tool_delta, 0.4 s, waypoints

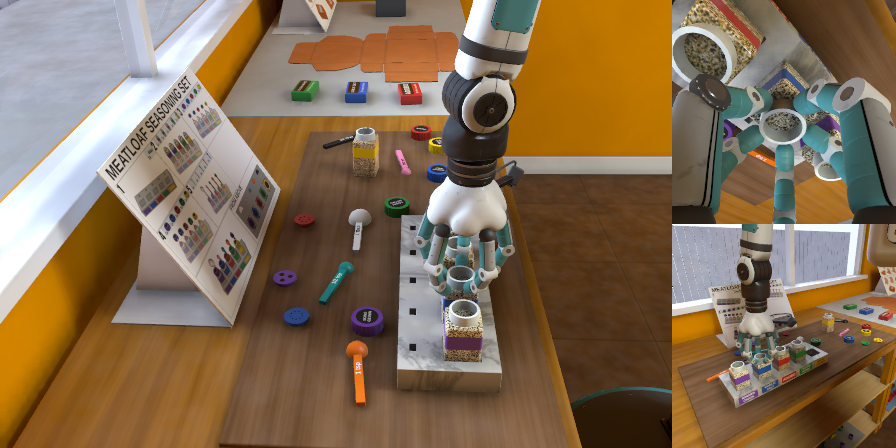R 145 546 730, -3 100 -3, -21 -3 -98, 41, tips 0 -29 145, 25 -8 144, 14 20 143, -18 27 147, -25 -7 144. Base. Camera 660, -2 53 85, 100 4 0

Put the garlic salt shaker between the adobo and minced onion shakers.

R499499498500500500516t500492501i515495503m507509503r497503500l490496502
